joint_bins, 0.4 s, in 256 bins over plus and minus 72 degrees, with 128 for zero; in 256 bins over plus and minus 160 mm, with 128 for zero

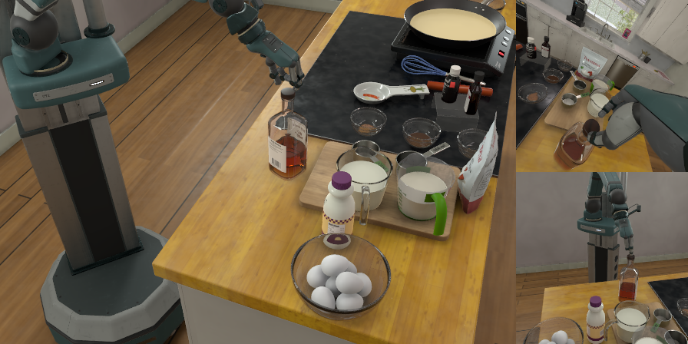R joints -44 32 86 24 21, 522 483 265, -11 20 -97, 89 46 0, 20, tips 15 22 124, 15 71 125, 6 43 74. Torso joints 793. Camera 1492 -36 937, -69 31 -65, 43 90 -3

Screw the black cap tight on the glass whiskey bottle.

131 113 146 119 149 180 128 104 127 128 153 127 128 128 128 128
